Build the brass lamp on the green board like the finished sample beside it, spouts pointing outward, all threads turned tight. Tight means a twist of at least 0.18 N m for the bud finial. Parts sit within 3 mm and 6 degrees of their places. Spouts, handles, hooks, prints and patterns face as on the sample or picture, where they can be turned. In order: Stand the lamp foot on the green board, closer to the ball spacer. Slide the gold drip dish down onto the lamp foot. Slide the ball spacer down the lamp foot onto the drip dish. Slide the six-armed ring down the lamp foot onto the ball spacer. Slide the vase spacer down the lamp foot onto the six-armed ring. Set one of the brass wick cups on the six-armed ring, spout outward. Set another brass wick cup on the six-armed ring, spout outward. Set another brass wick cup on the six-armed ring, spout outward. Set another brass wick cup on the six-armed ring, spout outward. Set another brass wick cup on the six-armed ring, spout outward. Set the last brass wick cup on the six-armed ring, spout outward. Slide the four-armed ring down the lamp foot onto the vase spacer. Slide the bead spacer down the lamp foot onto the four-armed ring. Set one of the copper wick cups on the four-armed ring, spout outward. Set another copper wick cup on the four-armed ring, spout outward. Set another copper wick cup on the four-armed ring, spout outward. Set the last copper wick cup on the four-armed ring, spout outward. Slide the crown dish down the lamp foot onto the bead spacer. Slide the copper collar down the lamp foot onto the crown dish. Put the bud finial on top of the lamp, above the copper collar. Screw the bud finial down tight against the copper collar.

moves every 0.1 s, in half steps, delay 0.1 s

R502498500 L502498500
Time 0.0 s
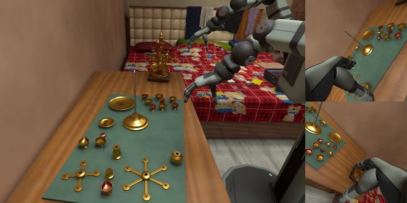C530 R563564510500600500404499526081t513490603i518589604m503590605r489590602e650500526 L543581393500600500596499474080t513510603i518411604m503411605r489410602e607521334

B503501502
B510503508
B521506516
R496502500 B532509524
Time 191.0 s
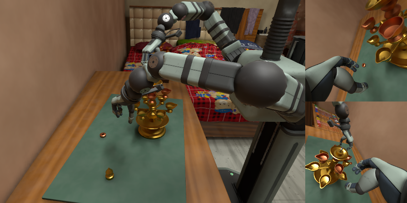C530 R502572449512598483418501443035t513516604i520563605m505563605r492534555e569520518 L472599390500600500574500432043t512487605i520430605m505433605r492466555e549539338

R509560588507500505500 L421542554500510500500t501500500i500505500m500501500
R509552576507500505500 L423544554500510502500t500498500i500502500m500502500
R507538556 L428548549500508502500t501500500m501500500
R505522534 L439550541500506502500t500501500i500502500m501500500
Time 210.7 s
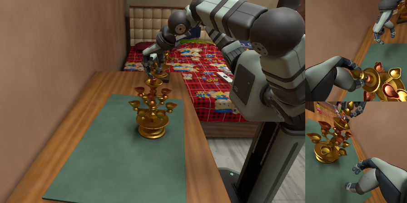C530 R503584467509599488418500443035t513516604i520563605m505563605r492534555e574527529 L501564417503600506588500453020t512478604i520445606m505446605r491464547e561517347

L504508499
L502508498
L502510498
L502510498
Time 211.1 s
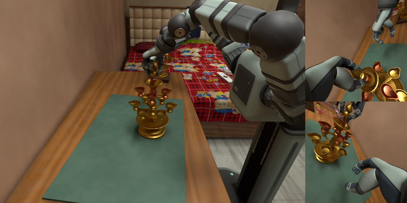C530 R503584467509599488418500443035t513516604i520563605m505563605r492534555e574527529 L501566417504600507588500453020t512478604i520445606m505446605r491464547e560518346

L504510497
L504510497t502485496i499511496
L504510497
L502498498500500500500
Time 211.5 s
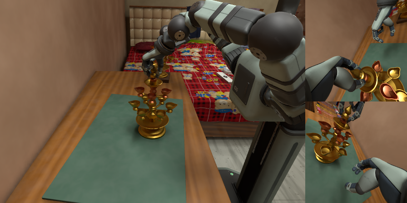C530 R503584467509599488418500443035t513516604i520563605m505563605r492534555e574527529 L501568417503600507588501453019t512478604i520445605m505447605r491464547e560518346

hold
hold
hold
L504500497
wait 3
L505498495
hold
L505498495
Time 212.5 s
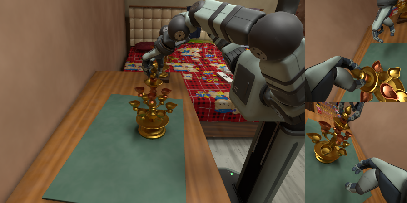C530 R503584467509599488418500443035t513516604i520563605m505563605r492534555e574527529 L501567417503600507588501453019t512478604i521445605m505447605r491464547e560518346

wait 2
L504498497500518500500
L502498500498542500500
L502498500498570500500
L502498500496592503500
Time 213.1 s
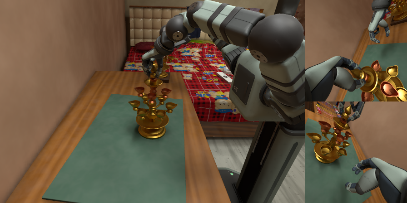C530 R503584467509599488418500443035t513516604i520563605m505563605r492534555e574527529 L501567417505600505577500436019t513478604i521444605m505447605r491464547e559520344

L502498498497602505500
L502500498499604504500
L504500497501604504500
L503500495501606504500
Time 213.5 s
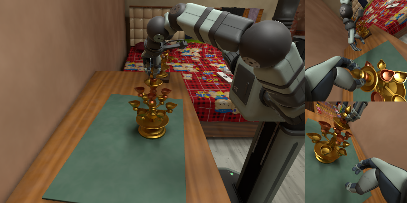C530 R503584467509599488418500443035t513516604i520563605m505563605r492534555e574527529 L501567418504600500515500401019t513478604i521444605m505447605r491464547e554522350

L501500496501604506500
L503500495501600506500
L503500493501582504500
L500502492500558502500t501490497i498510497m500504498
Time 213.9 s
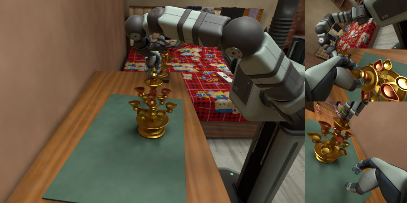C530 R503584467508599488418500443035t513516604i520563605m505563605r492534555e574527529 L501567418500600500446500416019t513477604i521444605m505446605r491464547e550523367

L500502492500530502500t501497499i499503499m500502499
Lt500501500i500499500m500501500
L501500494500502500500m501500500
Lt500502500m500500499
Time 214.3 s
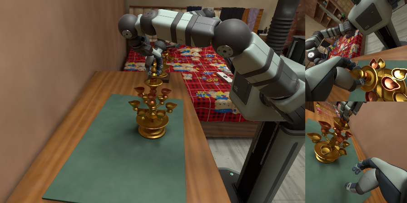C530 R503584467509599488418500443035t513516604i520563605m505563605r492534555e574527529 L501567418500600500430500428022t513478604i521442606m505444605r491464547e549524370

Li500501500m500500499
Lt500504500i500498499m500499499
Lt500506500i499495499m500494500r500501502
Lm501493500r501502505
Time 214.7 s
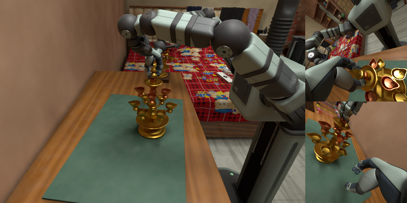C530 R503584467509599488418500443035t513516604i520563605m505563605r492534555e574527529 L501567418500600500430500428026t513480604i521440605m505442605r491464547e549524370

Lm501493500r501502506
Li500499500m501497500r501501505
L504500499500498500500i500501500m500500501r500500504
L504500499500492500500
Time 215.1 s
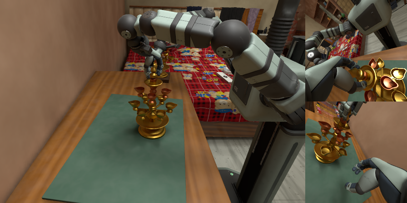C530 R503584467509599488418500443035t513516604i520563605m505563605r492534555e574527529 L501568417500600500430500428036t513484604i520436605m506435605r492466553e549524370

L502498498500476500500
L502498498500454500500m500501500r500500501
L504498497500426500500i500500501
L504498497500406502500
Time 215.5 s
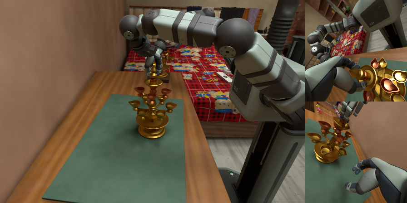C530 R503584467509599488418500443035t513516604i520563605m505563605r492534555e574527529 L500568418501600499450500413035t513485604i520437605m505436606r492466555e551522362

L503498495500398502500e521504410
L503498495500396502500
L502500498500398500500
L500498500500398500500
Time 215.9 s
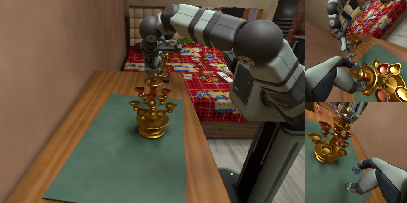C530 R503584467509599488418500443035t513516604i520563605m505563605r492534555e574527529 L501568417501600499522499402035t513485604i520437606m505437606r492466555e557522345

L500498500500398500500
L502500500500396502500e515476522
L502500500500398502500
L500500500500398500500
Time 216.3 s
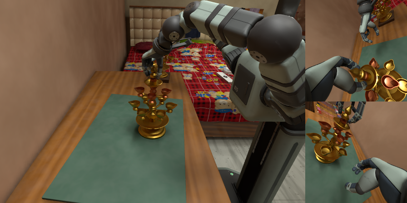C530 R503584467509599488418500443035t513516604i520563605m505563605r492534555e574527529 L501568417501600499582499443035t513485604i520437606m505437606r492466555e560517349

L500500500500398500500
L502500500500396500500e531454624
L504502499500396500500e552456647
L502498498500406502500t500498501i500504500m500504500e549476643
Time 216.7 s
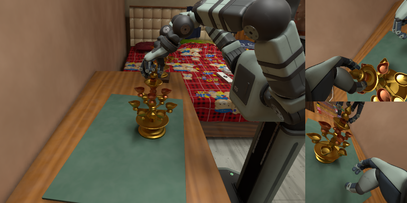C530 R503584467509599488418501443035t513516604i520563605m505563605r492534555e574527529 L501568417501600500599499515035t513485604i520437606m505437606r492466555e567507374

L502498498500428502500t500496501i500506500m500506500e529500613
L501500496500452500500i500507500e515508576
L501500496500476500500t500495500i500507500m500506500
Lt500500499i500507500m500506500
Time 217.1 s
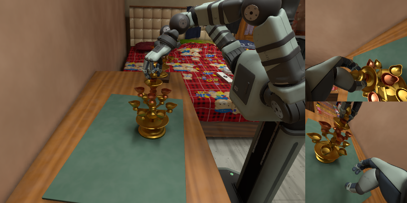C530 R503584467509599488418500443035t513516604i520563605m505563605r492534555e574527529 L501568417500600500581500558028t512483605i520443606m505442606r492466555e572508391

Li500507500m500506500
Li500507500m500506500
L502500498500508500500t500499500i500502499m500506499
L504500499502526500500t500498500i499504499m500502499
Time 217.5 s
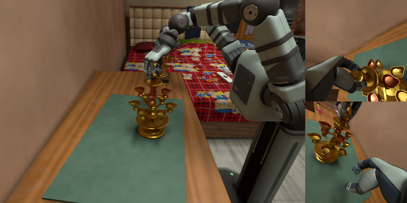C530 R503584467509599488418500443035t513516604i520563605m505563605r492534555e574527529 L501568417500600500581500559023t512484604i521449606m505448606r492466555e572507390

L506498499502548500500t501490499i499506498m500503498r500500499
L506498499500576500500t501485497i498509497m500505497r500500497
L504498499500596500500t501485497i498510497m500506497
L504498501502602500500t500484496i498511496m499507497
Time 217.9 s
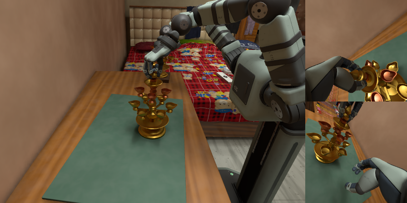C530 R503584467509599488418500443035t513516604i520563605m505563605r492534555e574527529 L501568417501600500598500520020t513482604i521448606m506449605r492466554e573504372

L504498501502604500500t500484496i498513495m499508497r500500498
L504498501500604502500r500500498
L504496501500604502500r500500498
L506496499500606500500r500500498
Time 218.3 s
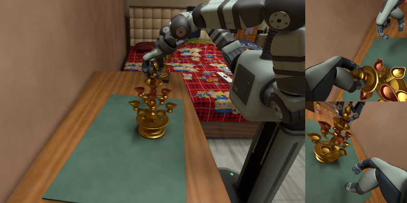C530 R503584467509599488418500443035t513516604i520563605m505563605r492534555e574527529 L500568418500600500586500448019t513481604i521448606m505450605r492466551e570508353

L506496499502604500500
L505496497502606500500r500500498
L505496497500606500500
L505496497500604500500
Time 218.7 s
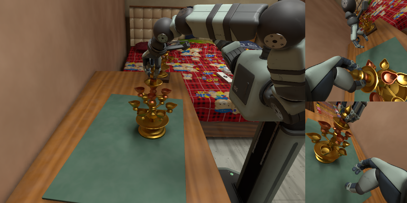C530 R503584467509599488418500443035t513516604i520563605m505563605r492534555e574527529 L501568418500600500527500404019t512480604i522448606m505449606r492466549e561515350

L505496495500604500500r500499499
L503496495500606500500
L503496495500598500500
L503496493500574500500
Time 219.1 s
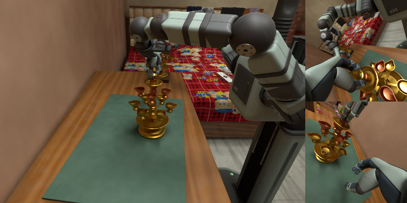C530 R503584467509599488418500443035t513516604i520563605m505563605r492534555e574527529 L501568419500600500454500411019t512480604i522448606m505449606r492465548e551522362

L501498494498548500500t501491498i498508498m500505498
L501496494498524500500t500499500i500501500m500501500
L501496494500500500500t500501500i500499500m500499500
L501498494500476500500
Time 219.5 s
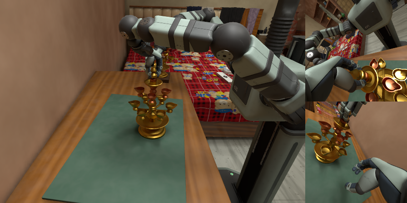C530 R503584467509599488418500443035t513516604i520563605m505563605r492534555e574527529 L501568419500600500430500429020t513481604i522447607m505448606r492465548e548526367

L503498493500452500500t500501500i500500499m500499499
L503498493500424500500t500502500
L501498496500404498500t500505500i500497499m500498499
L501498496500396498500t500507500i499490499m500491499r500501503e547470440
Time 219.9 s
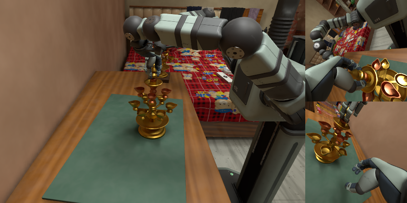C530 R503584467509599488418500443035t513516604i520563605m505563605r492534555e574527529 L501568418500600500464500407024t512482604i522445606m505445606r492465548e555519357

L501498496500396500500t500505500i499488499m500489499r500501505
L501498496498396500500t500502500i498492499m500492499
L502498498500396500500t500499500i498498500m500498500r500500505
L502498500500398502500t500498500i499502500e533474504
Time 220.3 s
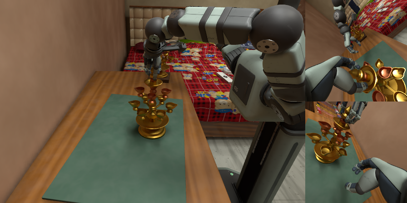C530 R503584467509599488418501443035t513516604i520563605m505563605r492534555e574527529 L501568417501600500539499408040t512488604i521435605m505435605r492466552e565513349

L502500498500398502500t500497500
L502500498500398500500
L502500498500396500500
L502500500500396500500
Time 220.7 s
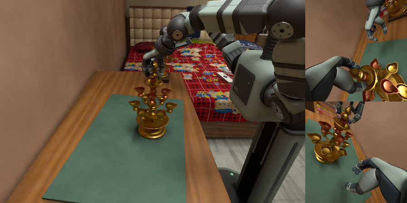C530 R503584467509599488418501443035t513516604i520563605m505563605r492534555e574527529 L501568417501600500591499459035t512485604i520437605m505436605r492466555e571506358

L502498500500398500500
L502498498500398500500
L501500496500406500500t500498500i500502500m500503500
L502500498500426500500t500496500i500504500m500505500
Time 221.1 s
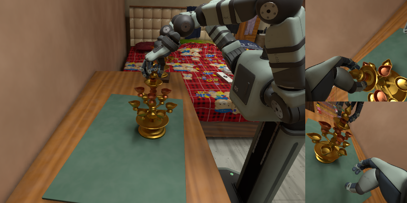C530 R503584467509599488418500443035t513516604i520563605m505563605r492534555e574527529 L501568417500600500595500531035t512484604i520437605m505437605r492466555e573505382

L502500498500452500500
L503500495500478500500t500496500i500504500m500505500
Lt500496500i500504500m500505500
Lt500499500m500505500
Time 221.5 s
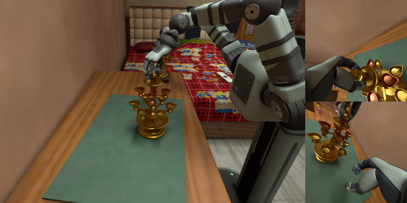C530 R503584467509599488418500443035t513516604i520563605m505563605r492534555e574527529 L501568417500600501581500558026t513481604i520441605m505442605r492466555e572507390

Lt500502500i500504500m500505500
Lt500502500i500504500m500505500
Lm500505500
L502498500500502500500i500504500m500503500
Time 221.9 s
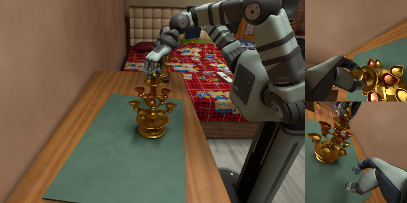C530 R503584467509599488418500443035t513516604i520563605m505563605r492534555e574527529 L501568417500600500582500558023t512482604i520445605m505448606r492466555e572507390

L502498500500516500500t500496500i499500500m500501499
L502500500500538500500t501491498i499502499m500503498r500500499
L502500500500566500500t501487497i499504498m500505497r500500497
L502498500500588500500t501488497i499505498e495490391
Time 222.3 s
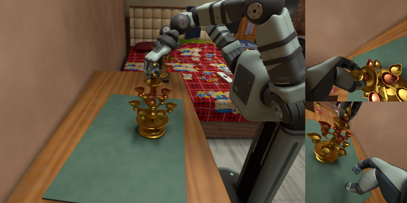C530 R503584467509599488418500443035t513516604i520563605m505563605r492534555e574527529 L501568417500600500591500542020t513481604i520446605m505449605r492466555e573505381

L500498500502600500500t500488498i499506499m500506498
L500498500502602500500t500489498r500500498
L500496502502604502500r500500498
L502496502500602502500t500488497i500507498r500500498
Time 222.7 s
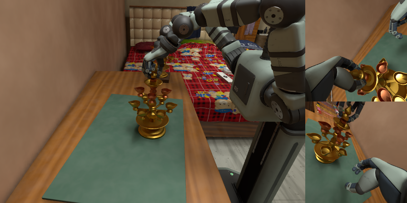C530 R503584467509599488418500443035t513516604i520563605m505563605r492534555e574527529 L501568417501600500596499471019t513480604i519446605m505449605r492466552e571507357

L502496502500602502500t500489497i500506498r500500498
L504496499500604500500r500500498
L504496499500604500500t499489497r500500498
L504496499500602502500t499489497i499507498m500507497r500499498
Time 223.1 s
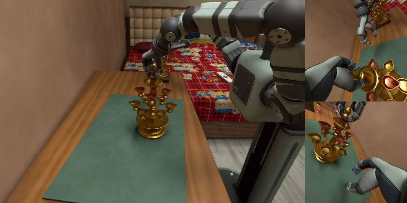C530 R503584467509599488418500443035t513516604i520563605m505563605r492534555e574527529 L500568418501600500551499414019t513479604i520446605m505449606r492466549e564513349

L504496499500602502500t499487497i499508498
L504496499500602500500t500485496i499509497m500508496
L504496497500604500500m500509496r500499499
L504496497500600500500i498509497
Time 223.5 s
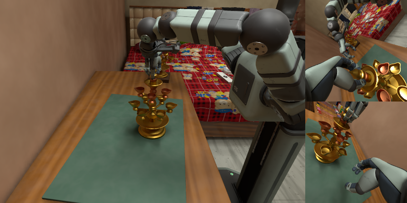C530 R503584467509599488418500443035t513516604i520563605m505563605r492534555e574527529 L501568418500600500479500402019t513479604i521446605m505449606r492465548e554520357

L504498497500582500500
L503498495500558500500t499488497i498508498m499507497
L501496496500532500500t500496499i500503499m500503499
L501496496500508500500t500501500i501500500m501500500
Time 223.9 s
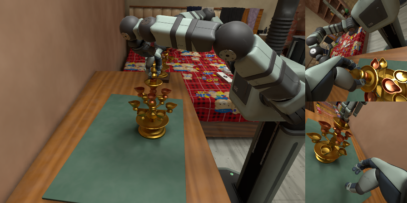C530 R503584467508599488418500443035t513516604i520563605m505563605r492534555e574527529 L501568419500600501431501427019t513478604i520445605m505448606r492464547e547526367

L501498496500484500500i501500500m501500500
L503498495498462500500t500502500i500500499m500500499
L504498497498432500500m499500499
L504498497500408500500t500503500i500498500m499499499
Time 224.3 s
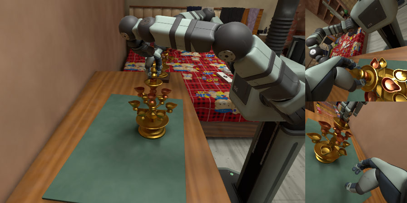C530 R503584467509599488418500443035t513516604i520563605m505563605r492534555e574527529 L501568418500600500443500418023t513480604i521443605m506445606r492464547e551522362

L504498497500396500500t500506500i499494500m499494499r500501502e549466431
L504498497500396500500t500506500i499492500m500490499r500501504
L504498497500396500500t500504500i499495500r500501504
L504498497500396500500t500501500m500496500r500501505
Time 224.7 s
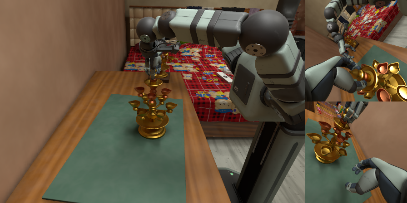C530 R503584467509599488418500443035t513516604i520563605m505563605r492534555e574527529 L501568418500600500514500401035t513485604i520437605m505438605r492465549e562515349

L504498497500398500500t500499500r500501505
L502500498500398500500i500501500m500501500
L502500500500396500500
L502500500500396500500r500500501
